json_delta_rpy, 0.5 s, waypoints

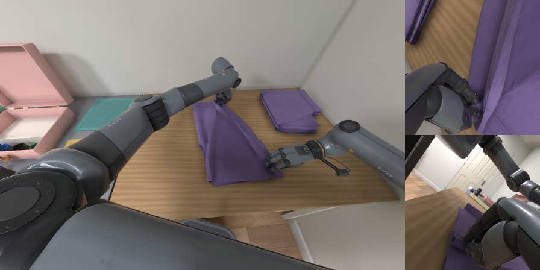R 398 -190 30, -17 46 -87, -32 81 49, 0, tips 15 44 121, 24 56 125, 6 57 126, -13 50 122. L 741 84 35, 20 52 -83, -34 84 43, 0, tips 16 -45 121, 25 -58 125, 6 -57 124, -13 -52 121. Base. Head 14 52. Camera 123 18 519, 60 15 -79, 24 -97 0

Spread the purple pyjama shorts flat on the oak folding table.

{"right": {"position": {"x": 4.3, "y": -11.0, "z": -4.0}, "rotation": {"roll": 0.0, "pitch": 0.0, "yaw": -0.1}, "grip": 0.33, "thumb": {"thumb_x": 2.3, "thumb_y": -24.0, "thumb_z": 2.7}, "index": {"index_x": 1.1, "index_y": 15.0, "index_z": -1.4}, "middle": {"middle_x": 0.0, "middle_y": 14.2, "middle_z": -2.7}, "ring": {"ring_x": -1.5, "ring_y": 16.6, "ring_z": -1.9}}, "left": {"position": {"x": 3.9, "y": -9.4, "z": 2.1}, "rotation": {"roll": -4.3, "pitch": -1.6, "yaw": 0.1}, "grip": 0.33, "thumb": {"thumb_x": 0.5, "thumb_y": 25.3, "thumb_z": 2.8}, "index": {"index_x": 1.0, "index_y": -12.2, "index_z": -0.2}, "middle": {"middle_x": 0.0, "middle_y": -13.2, "middle_z": 0.0}, "ring": {"ring_x": -1.5, "ring_y": -14.1, "ring_z": -0.1}}, "head": {"pan": 0.1, "tilt": 0.0}}
